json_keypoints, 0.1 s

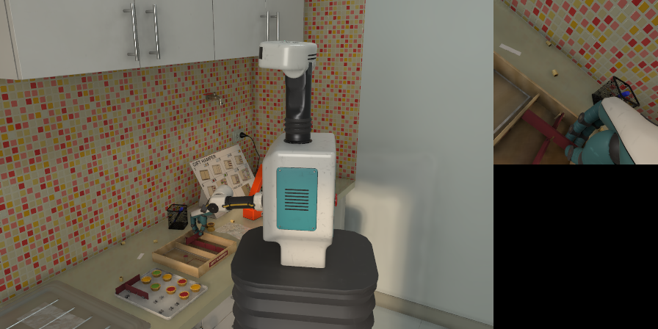R 440 -592 52, 8 -3 -100, 93 -36 9, 0, tips 15 40 124, 23 54 125, 6 52 126, -10 43 56, -22 42 51. Base. Camera -67 1010 860, 17 -94 -29, -98 -17 -2
{"arm": {"points": [429.6, -588.3, 171.7, 430.2, -588.8, 51.3, 448.8, -595.9, 53.0], "thumb": [14.6, 39.5, 124.2], "index": [23.1, 53.5, 125.2], "middle": [6.1, 52.5, 125.7], "ring": [-10.1, 43.2, 55.5], "little": [-22.0, 42.1, 50.7]}, "base": [0.0, 0.0, 0.000]}

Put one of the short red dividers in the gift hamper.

{"arm": {"points": [429.5, -587.3, 164.8, 429.9, -587.8, 44.4, 448.9, -595.1, 46.2], "thumb": [14.9, 50.7, 120.2], "index": [23.0, 48.8, 123.6], "middle": [5.6, 46.5, 122.7], "ring": [-10.4, 42.6, 55.7], "little": [-21.5, 41.8, 50.7]}, "base": [0.0, 0.1, 0.000]}
